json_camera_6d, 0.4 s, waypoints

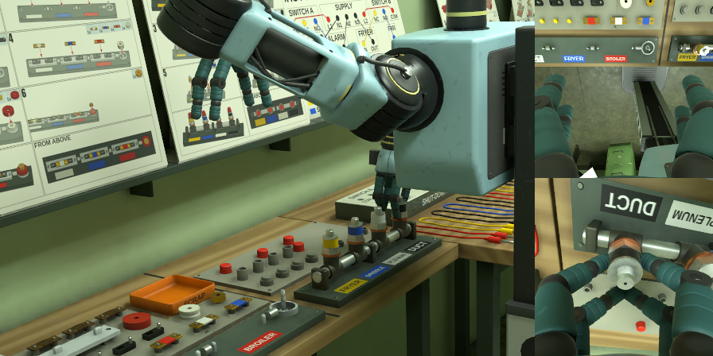R 263 65 1898, -2 96 26, -43 23 -88, 24, tips 18 -19 130, 19 21 131, -19 5 126, -19 -5 126. L -56 -116 1415, 6 97 23, 60 -21 77, 112, tips 19 66 131, 19 -66 131, -19 -66 131, -19 66 131. Base. Camera 597, -5 -97 -23
{"right": {"position": [0.263, 0.065, 1.898], "rotation": [0.904, 0.132, -0.406, -0.426, 0.229, -0.875], "gripper": 0.024, "thumb": [0.018, -0.019, 0.130], "index": [0.019, 0.021, 0.131], "middle": [-0.019, 0.005, 0.126], "ring": [-0.019, -0.005, 0.126]}, "left": {"position": [-0.056, -0.116, 1.415], "rotation": [-0.796, -0.095, 0.598, 0.603, -0.214, 0.768], "gripper": 0.112, "thumb": [0.019, 0.066, 0.131], "index": [0.019, -0.066, 0.131], "middle": [-0.019, -0.066, 0.131], "ring": [-0.019, 0.066, 0.131]}, "base": [0.000, 0.000, 0.000]}

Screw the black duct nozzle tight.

{"right": {"position": [0.278, 0.062, 1.906], "rotation": [0.075, 0.305, -0.950, -0.996, 0.065, -0.057], "gripper": 0.009, "thumb": [0.018, 0.005, 0.119], "index": [0.019, -0.017, 0.110], "middle": [-0.019, -0.014, 0.114], "ring": [-0.019, 0.014, 0.114]}, "left": {"position": [-0.055, -0.116, 1.415], "rotation": [-0.796, -0.096, 0.598, 0.603, -0.215, 0.768], "gripper": 0.112, "thumb": [0.019, 0.066, 0.131], "index": [0.019, -0.066, 0.131], "middle": [-0.019, -0.066, 0.131], "ring": [-0.019, 0.066, 0.131]}, "base": [0.000, 0.000, 0.000]}
